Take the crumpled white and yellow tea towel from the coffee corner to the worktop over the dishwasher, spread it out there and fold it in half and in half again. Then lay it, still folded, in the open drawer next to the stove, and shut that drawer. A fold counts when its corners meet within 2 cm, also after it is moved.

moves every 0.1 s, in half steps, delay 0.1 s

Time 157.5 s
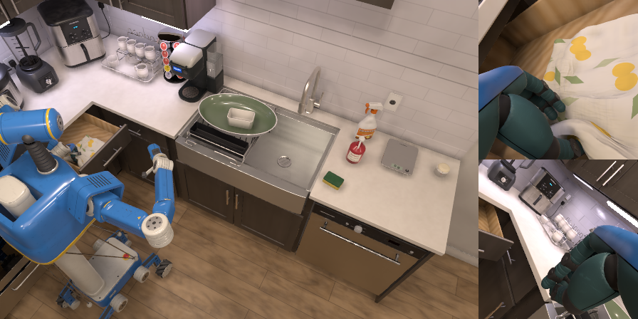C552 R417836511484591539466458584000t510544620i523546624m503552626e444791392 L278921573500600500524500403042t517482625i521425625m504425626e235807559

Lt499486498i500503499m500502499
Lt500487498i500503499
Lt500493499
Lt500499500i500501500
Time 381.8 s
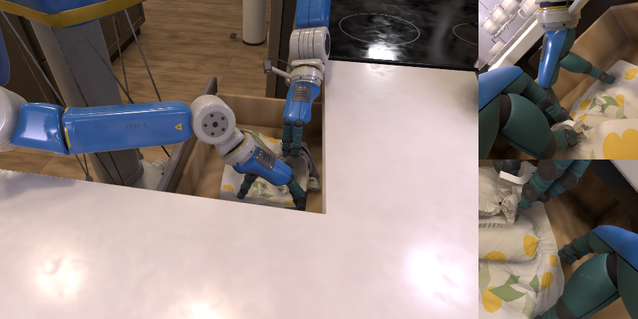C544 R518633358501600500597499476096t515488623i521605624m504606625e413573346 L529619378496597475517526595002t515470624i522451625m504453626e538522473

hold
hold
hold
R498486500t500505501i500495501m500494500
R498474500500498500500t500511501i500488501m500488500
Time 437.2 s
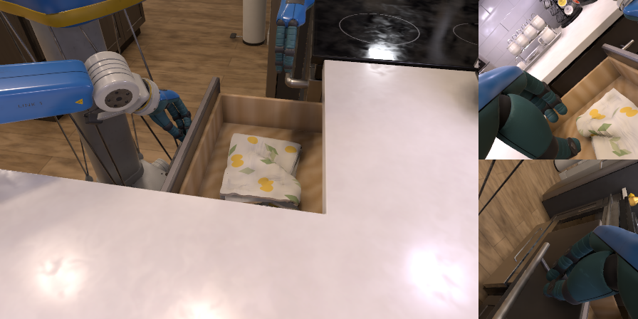C544 R473617389539592493517500599000t515542625i521559626m504551625e385551327 L525583406495596473516527595034t515478624i521429626m504429625e536492505

R542498493498500488500i500495500
R550498492497500484500t500505498i500496498m500499499
R558498490497500480500t501515494i500491496m500495498
R568498488495500474500t501507497i500497498m500498499
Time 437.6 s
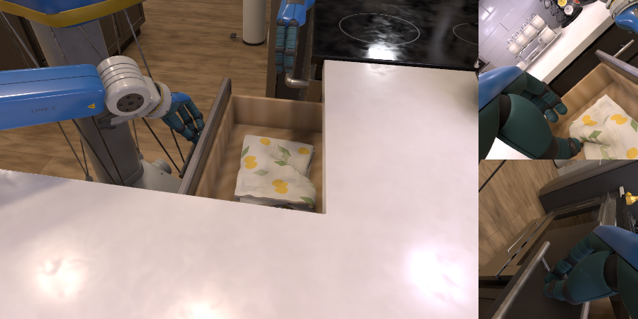C544 R481617387545589492517500599000t515542625i521554626m504551625e389553328 L525583406495596473516527595034t515478624i521429626m504429625e536492505

R577498487495500472500t500504499i500498500
R579498485495502470500i499498499
R579498485495502470500m500499500
R577500487495500470500
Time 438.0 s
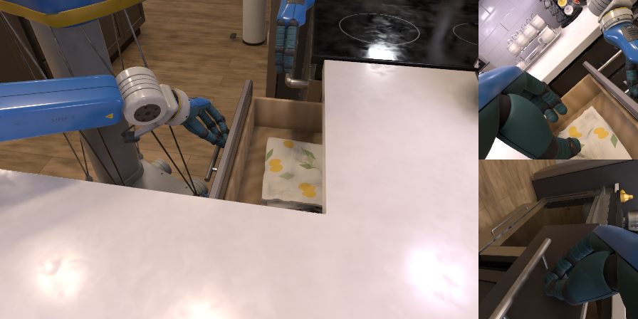C544 R495618385559580490517500599000t515544624i521554626m504550625e394557330 L525583406495596473516527595034t515478624i521429626m504429625e536492505

R579500487493500470500
R579498487495500472500
R581498485495500472500
R583498485495500478500
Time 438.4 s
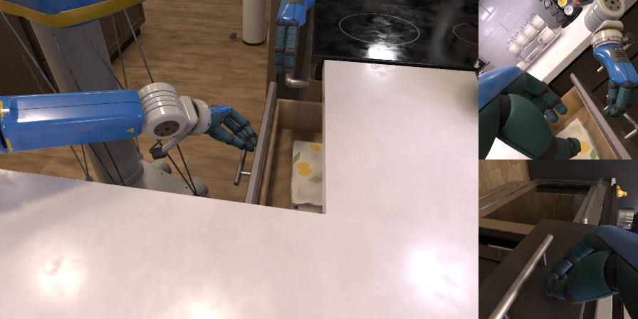C544 R510618382573567488517500599000t515544625i521554625m505550625e401561333 L525583406495596473516527595034t515478624i521429626m504429625e536492505

R581498485497502484500
R579496487
R575496487
R569496486
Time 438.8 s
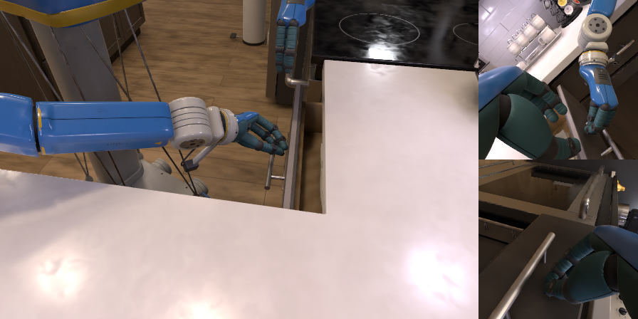C544 R525619380580558486517500599000t515544625i521554625m505550625e412561335 L525583406495596473516527595034t515478624i521429626m504429625e536492505

R558496488
R546496492
R538496491
R532496493t500503498
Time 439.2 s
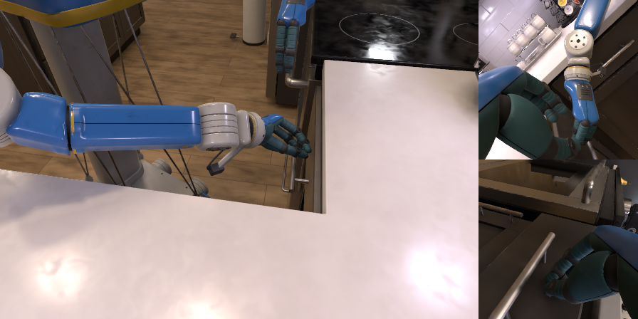C544 R536619378581558486517500599000t515544625i521554625m504550625e420563339 L525583406495596473516527595034t515478624i521429626m504429625e536492505

R530496493
R522496495i500498500
hold
Rt500504499i500498499
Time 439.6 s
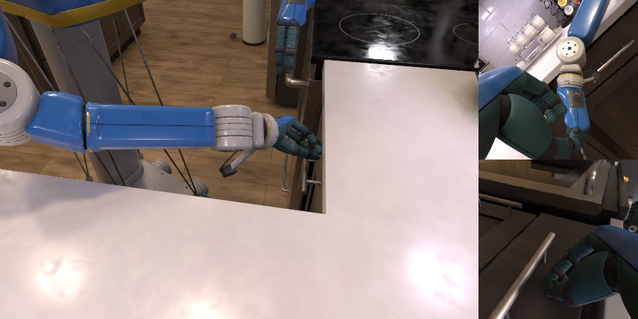C544 R542619377581557486517500599000t515543624i521554625m504550625e424564342 L525583406495596473516527595034t515478624i521429626m504429625e536492505

hold
Ri500498499
hold
hold
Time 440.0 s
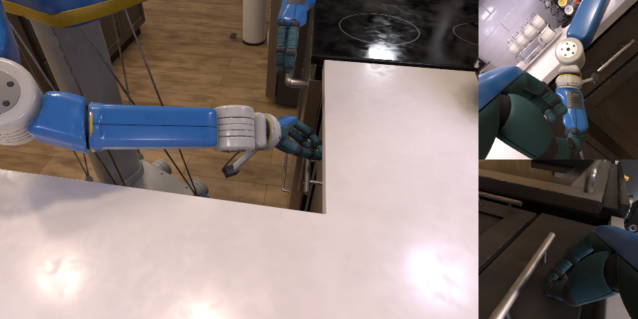C544 R542619377581557486517500599000t515543624i521554625m504550625e425564342 L525583406495596473516527595034t515478624i521429626m504429625e536492505

R504498500
R510498498
R516498497
R516498497
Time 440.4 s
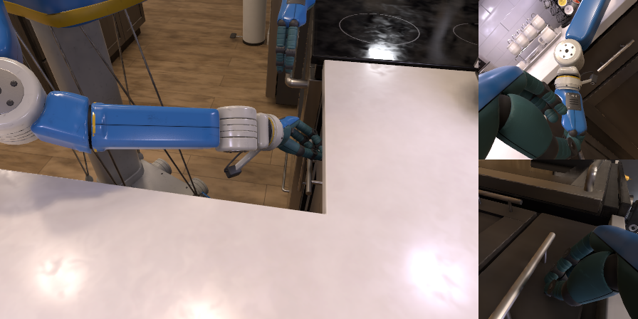C544 R544619376581557486517500599000t515544624i521554625m504550625e425565343 L525583406495596473516527595034t515478624i521429626m504429625e536492505

R512498496
hold
Rt500504499
hold
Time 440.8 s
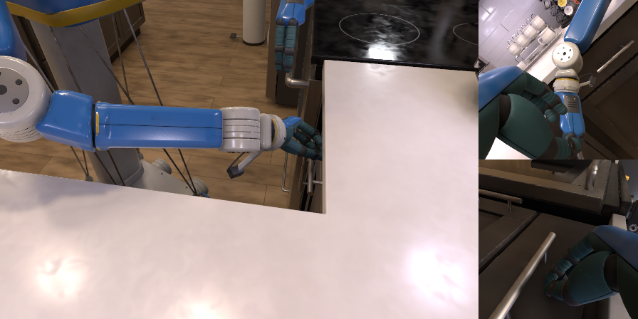C544 R544619377581558487517500599000t515543624i521554625m505548624e427565344 L525583406495596473516527595034t515478624i521429626m504429625e536492505

hold
R492492498t500503499i500499499m500502501e494488488
R474486501t500494500i500506500m499510502
R458480507500500502500t500482501i500516501m499520502
R446476508500500504500t500476500i500517500m500522500
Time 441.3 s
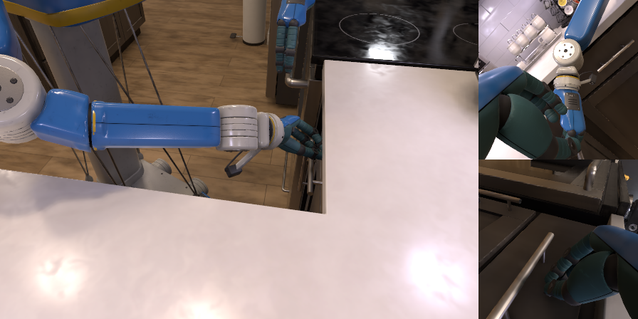C544 R543618376581557486517500599000t515543624i521555625m504551625e425563342 L526583406495596473516527595034t515478624i521429626m504429625e536492505

R432466510502500506500i500515500m500517500
R422462511502500510500
R418458511504500512500t500496500
R420460511504500512500
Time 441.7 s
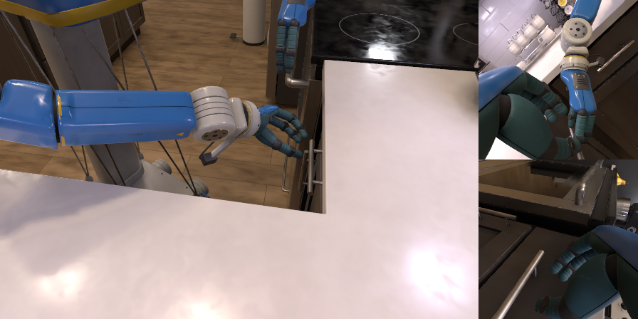C544 R530613378578561486517501599038t515521624i521573625m504573625e417555332 L525583406495596473516527595034t515478624i521429626m504429625e536492505

R430468510504500510500
R448472506502498506500
R472484505500498504500
R490492504500500502500
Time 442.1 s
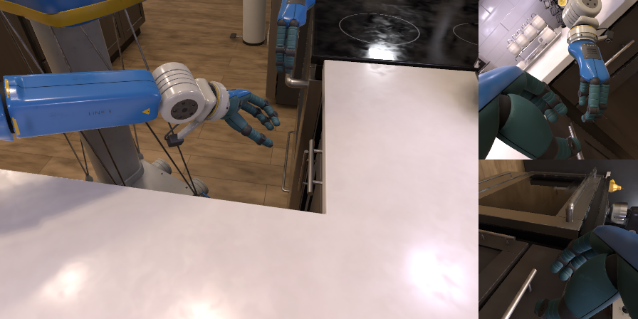C544 R516606380574566487517500599040t515519624i521574625m504574625e407551327 L525583406495596473516527595034t515478624i521429626m504429625e536492505

hold
hold
hold
hold
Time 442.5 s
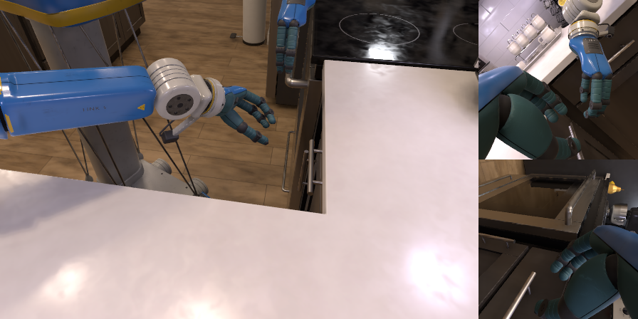C544 R515606380573567487517500599040t515519625i521574625m504574625e406550327 L525583406495596473516527595034t515478624i521429626m504429625e536492505

hold
hold
hold
hold
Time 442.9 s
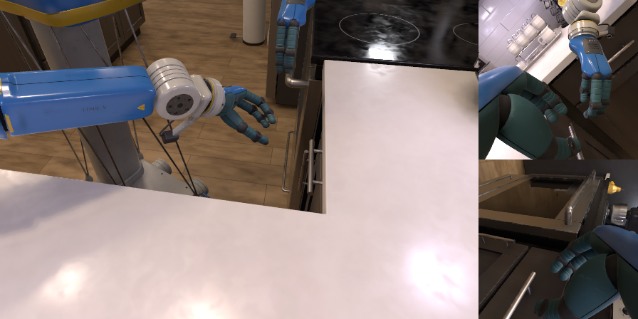C544 R515606380573567487517500599040t515519625i521574625m504574625e406550327 L525583406495596473516527595034t515478624i521429626m504429625e536492505

R498498500
hold
hold
hold
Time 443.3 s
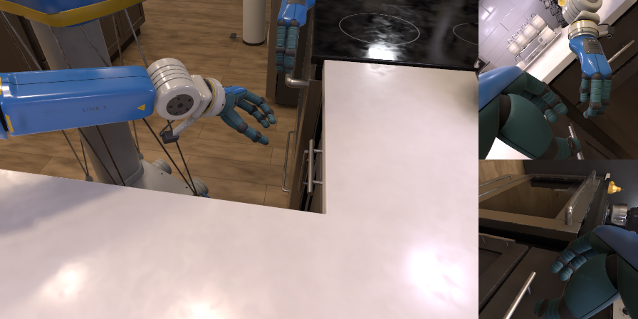C544 R515606380573567487517500599040t515519625i521574625m504574625e406550327 L525583406495596473516527595034t515478624i521429626m504429625e536492505

done
